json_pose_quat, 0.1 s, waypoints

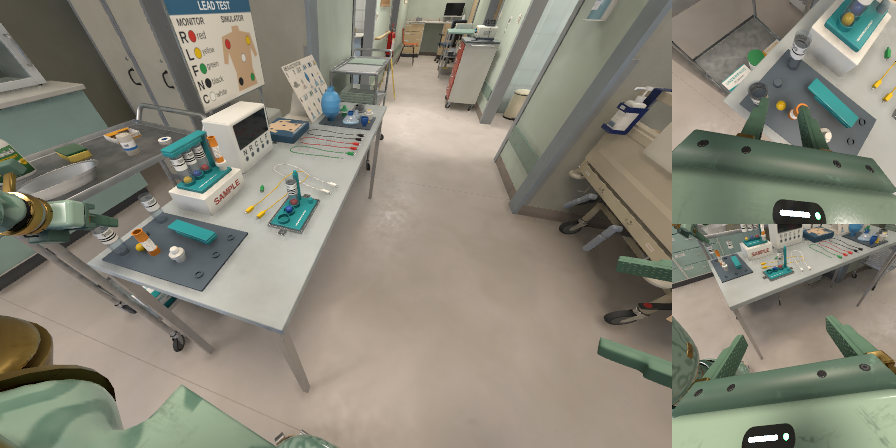R 416 -215 257, 36 82 -44, 93 -32 17, 110. L 305 659 144, 53 36 -77, 55 -83 0, 42. Base. Camera 186 32 492, 66 28 -70, 39 -92 0
{"right": {"position": [0.416, -0.215, 0.257], "rotation": [0.244, -0.666, -0.528, -0.467], "gripper": 0.110}, "left": {"position": [0.305, 0.659, 0.144], "rotation": [0.100, -0.900, -0.272, -0.326], "gripper": 0.042}, "base": [0.000, 0.000, 0.000]}

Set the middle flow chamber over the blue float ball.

{"left": {"position": [0.276, 0.684, 0.142], "rotation": [0.108, -0.893, -0.293, -0.323], "gripper": 0.045}}
